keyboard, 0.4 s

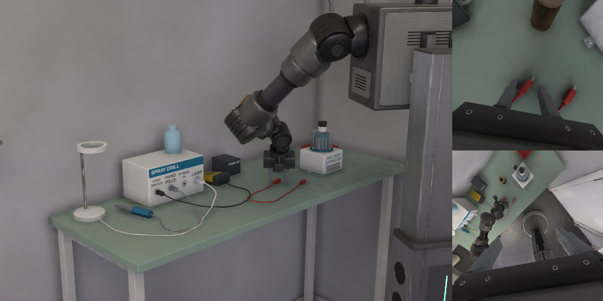R 404 128 2155, 0 100 0, 98 0 22, 110. L 190 741 2213, 3 91 42, 100 0 -6, 43. Camera 758, 0 27 96, 100 0 0

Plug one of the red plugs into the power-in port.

L> f1 x42
